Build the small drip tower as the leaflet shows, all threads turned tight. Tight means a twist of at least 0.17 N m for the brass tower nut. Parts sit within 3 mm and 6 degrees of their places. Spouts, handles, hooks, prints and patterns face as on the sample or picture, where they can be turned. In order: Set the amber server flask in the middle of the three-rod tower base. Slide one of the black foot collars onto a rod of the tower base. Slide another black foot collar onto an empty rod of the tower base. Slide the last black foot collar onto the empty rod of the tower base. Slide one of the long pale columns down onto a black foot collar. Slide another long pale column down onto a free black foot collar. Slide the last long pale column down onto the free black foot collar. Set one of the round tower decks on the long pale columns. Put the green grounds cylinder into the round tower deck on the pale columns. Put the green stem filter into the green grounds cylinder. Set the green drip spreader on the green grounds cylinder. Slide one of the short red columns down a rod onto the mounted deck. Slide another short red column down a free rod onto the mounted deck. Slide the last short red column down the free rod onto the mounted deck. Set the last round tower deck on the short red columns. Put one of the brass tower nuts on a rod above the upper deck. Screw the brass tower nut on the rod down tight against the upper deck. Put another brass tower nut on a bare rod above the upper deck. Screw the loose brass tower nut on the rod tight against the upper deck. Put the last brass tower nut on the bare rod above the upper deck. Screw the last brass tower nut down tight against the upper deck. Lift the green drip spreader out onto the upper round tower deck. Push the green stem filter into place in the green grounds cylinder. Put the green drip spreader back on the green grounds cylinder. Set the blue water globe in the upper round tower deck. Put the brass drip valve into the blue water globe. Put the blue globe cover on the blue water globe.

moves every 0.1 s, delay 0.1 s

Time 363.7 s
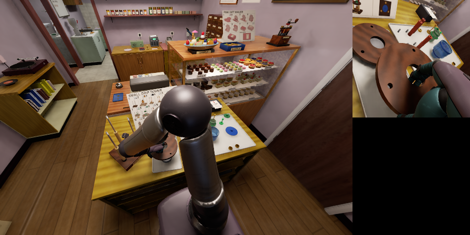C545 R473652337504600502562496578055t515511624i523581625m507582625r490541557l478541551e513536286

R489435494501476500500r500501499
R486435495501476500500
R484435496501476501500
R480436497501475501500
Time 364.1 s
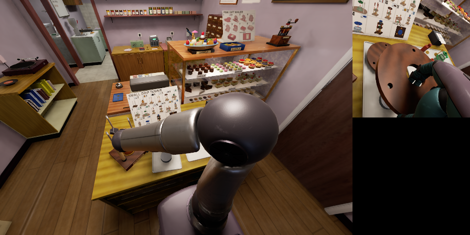C545 R468630335503600503538496592055t515511624i523581625m507582625r490542556l478542551e528533271

R476437498501475501500
R470441501500475501500
R465445504500476501500
R458453508500476501500
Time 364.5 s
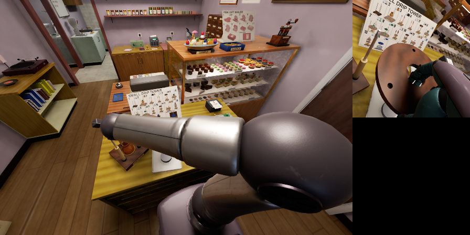C545 R461612335501600504514496599055t515511624i523581625m507582625r490542556l478542551e533533265

R453461511501476501500
R449475515501476501500
R447487518501476501500
R450503518500476501500
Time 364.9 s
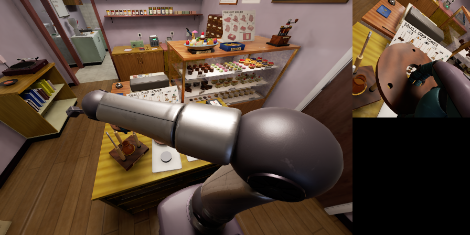C545 R445598338499600504485496599055t515511624i523581625m507582625r490542556l478542551e530533269

R456515517500478500500
R468525513501481500500
R478528509501485500500
R489525504501490501500
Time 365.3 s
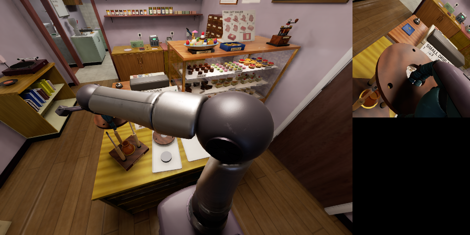C545 R428603344499600503458497591055t515511624i523581625m507582625r490542556l478542551e520534280

R496519501501494501500
R500510500
hold
hold
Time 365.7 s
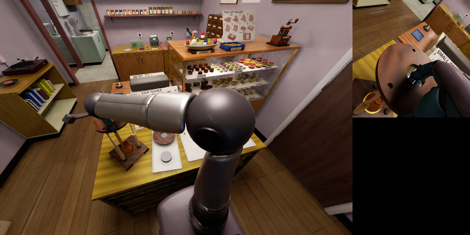C545 R426609345499600504451496587055t515511624i523581625m507582625r490542556l478542551e519534281

hold
R502501499
R502502499
R502505500501499500500
R502506500
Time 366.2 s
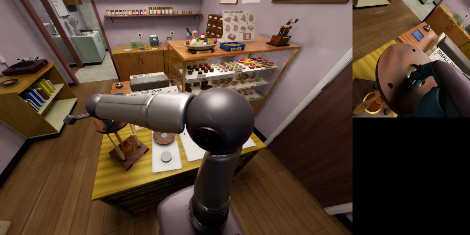C545 R426610345498600504452496587055t515511624i523581625m507582625r490542556l478542551e519535281

R502509500
R502512499
R501516499
R501520499
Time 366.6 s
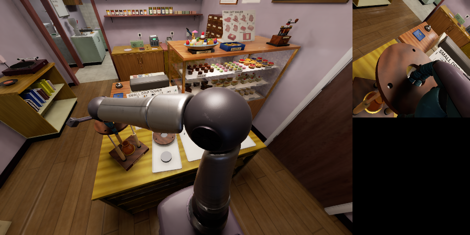C545 R426613346499600504451496587055t515511624i523581625m507582625r490542556l478542551e518535282

R502526499
R501530499
R502534499
R501535500
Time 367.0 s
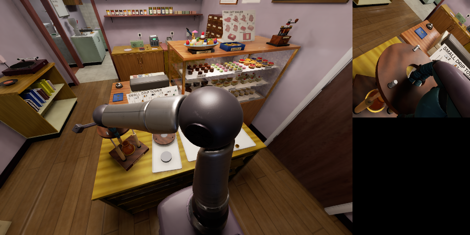C545 R426621345499600504451496587055t515511624i523581625m507582625r490542556l478542551e516535284

R502535500
R501535499
R502534499
R501533498
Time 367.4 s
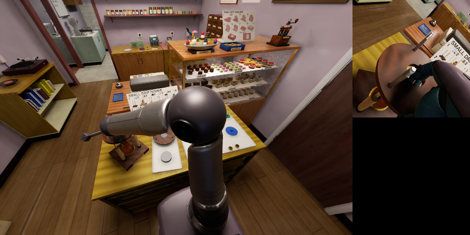C545 R426634346499600504451496587055t515511624i523581625m507582625r490542556l478542551e511537287

R502529499501500501500e485506510
R501524499e487506508
R502517500e490505506
R502511500500500500500t502530495i499485498m499486497r500501500e492504502
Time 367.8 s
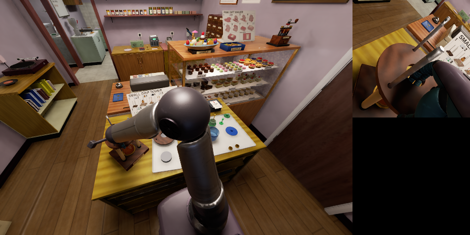C545 R426645345498600504451495587055t515511624i523581625m507582625r490542556l478542551e506539290

Rt501510499i500495499m500495499
R501502499t500499500i500501500m500501500r500499500
Rt500497500i500503500m500503500r500499500
Rt500496500i500505500m500505500
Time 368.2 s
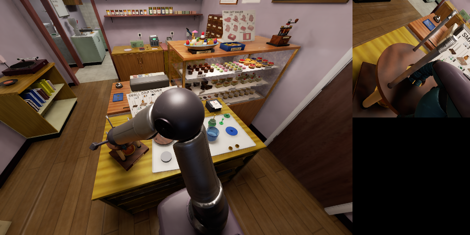C545 R426648346498600504451495587058t515509624i523581625m507583625r490543556l478542551e504540291

Rt500491500i500511500m500511500r500499504l500499503
Rt500494500i500507500m500507500
Rt500497500i500503500m500502500r500499507l501498506
Rt500501500l500499503
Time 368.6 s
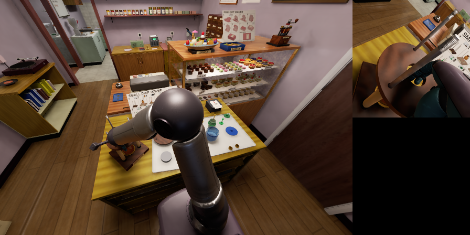C545 R426648346498600504451495587075t515502624i523591625m507592625r490541559l478541553e504540291

Rt500502500r500500504
Rr500500502l500500502
Rr500500502
hold
Rl500500502
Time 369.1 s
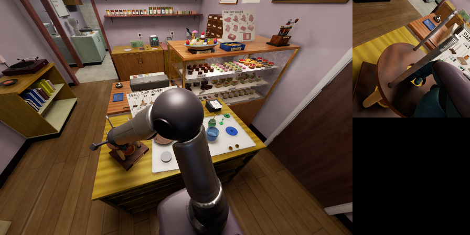C545 R426648346498600504451495587072t515503624i523590625m507590625r490540565l478540558e504540291

hold
R502496499
R502491499l501500501
R504483498500501500500t500504500i500498500m500498500
R507477497500502500500t501516500i500493500m500492499r500500498l501500499
R515472495500504500500t500505500i500497500m500497500r500499500l500499500
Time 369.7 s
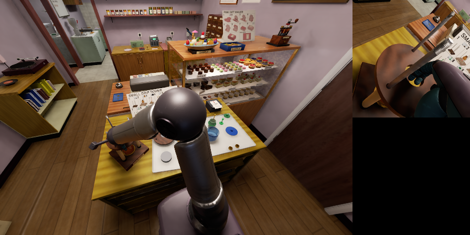C545 R427646345498600504451495587071t515504624i523590625m507590625r490540566l479539560e505539290

R524469494500506499500t501518499i500490500m499490499r500500498l500500498
R536469494500508499500t500494500i500501500m500502501r500500501l500500501
R547470495500508499500
R555472498500508499500
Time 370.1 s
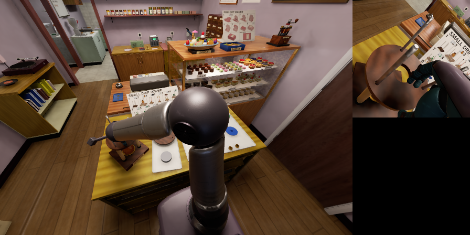C545 R433636344499600505456496590049t516518624i523582626m506582625r490540564l479539558e514536284

R561474502500508499500m500502500
R563476507500508499500
R564478512500507500500
R563480517499505500500
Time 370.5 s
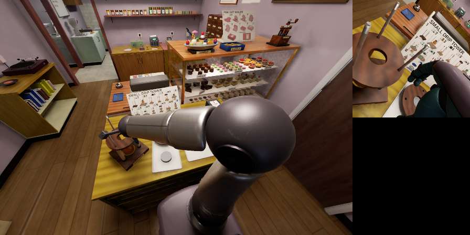C545 R455626345501600505466496594064t515507625i523586625m506587626r490540566l479539560e530533269

R563481522499504500500
R562483526499503500500
R561484529500503500500
R559486532
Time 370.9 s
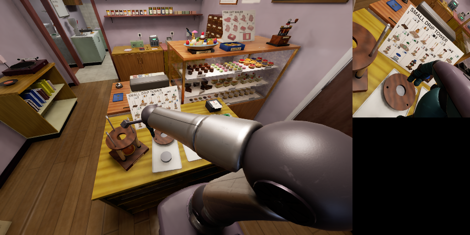C545 R473621351500600504470497595064t515507625i523586625m506587626r490540566l479539560e535533261

R559488534500501500500
R558491536499500500500
R558493538
R556496539
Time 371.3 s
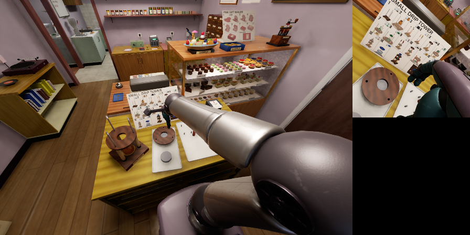C545 R495616364500600503472497596064t515507625i523586625m506587626r490540566l479539560e535533260

R556499541500499500500
R556502541500498500500
R555505542500498501500
R555508541500498501500
